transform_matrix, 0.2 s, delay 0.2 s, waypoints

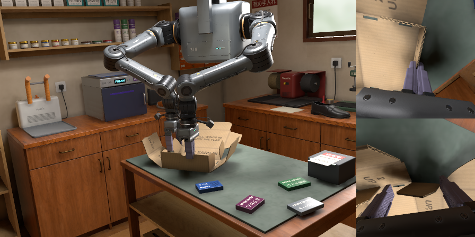R 303 -101 891, 1 0 -100, -100 -5 -1, 94. L 455 50 907, 0 -1 -100, 100 3 0, 3. Base. Camera 1622 619 1359, -86 -45 -22, -45 89 -7
right matrix: 0.052 -0.999 0.012 0.303 -0.999 -0.052 0.002 -0.101 -0.002 -0.012 -1.000 0.891; gripper: 0.094
left matrix: -0.035 0.999 -0.002 0.455 0.999 0.035 -0.007 0.050 -0.007 -0.002 -1.000 0.907; gripper: 0.003
base: 0.000 0.000 0.000

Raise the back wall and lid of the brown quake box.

right matrix: 0.051 -0.999 0.016 0.310 -0.999 -0.051 0.002 -0.100 -0.001 -0.016 -1.000 0.899
left matrix: -0.016 1.000 0.000 0.454 1.000 0.016 -0.006 0.050 -0.006 0.000 -1.000 0.900; gripper: 0.000
base: 0.000 0.000 -0.001
